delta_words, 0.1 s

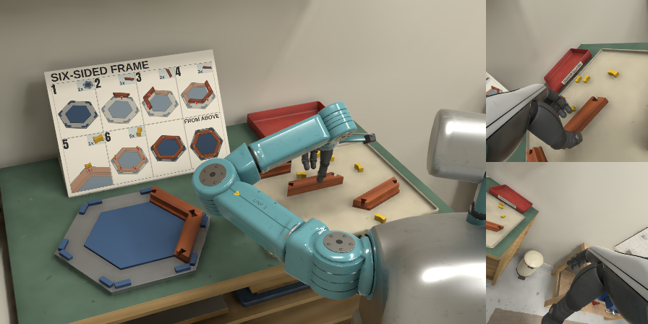R 747 591 1044, 0 100 0, -3 0 100, 96, tips 15 -12 123, 21 106 124, 4 106 125. L 196 823 1197, 0 100 0, 28 0 -96, 41, tips 15 -19 124, 21 -75 125, 4 -74 125. Base. Camera 891, 1 56 83, 100 -3 0

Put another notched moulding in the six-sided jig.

R right 0 tipaway 0 L right 54 near 3 ccw 8 open 1t500500500i500500500m500500500 B500500500
